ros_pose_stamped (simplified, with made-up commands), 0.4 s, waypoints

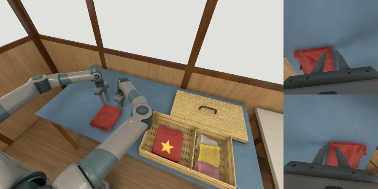R 699 -83 835, -11 16 -98, -99 3 11, 42. L 704 55 835, -10 -16 -98, 99 -4 -10, 42. Base. Camera 168 -480 1658, 64 26 -72, 38 -93 1
right_pose: {position: {x: 0.6985, y: -0.0835, z: 0.8348}, orientation: {x: -0.691, y: 0.717, z: 0.094, w: 0.016}}
right_gripper: {position: 0.0422}
left_pose: {position: {x: 0.7044, y: 0.0552, z: 0.8350}, orientation: {x: 0.716, y: 0.692, z: -0.091, w: 0.021}}
left_gripper: {position: 0.0422}
base: {forward: 0.0000, left: 0.0000, turn_left: 0.000}

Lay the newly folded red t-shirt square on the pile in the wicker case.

right_pose: {position: {x: 0.6960, y: -0.0834, z: 0.8022}, orientation: {x: -0.691, y: 0.717, z: 0.093, w: 0.016}}
left_pose: {position: {x: 0.7016, y: 0.0553, z: 0.8015}, orientation: {x: 0.716, y: 0.692, z: -0.093, w: 0.018}}
base: {forward: 0.0001, left: 0.0000, turn_left: 0.000}
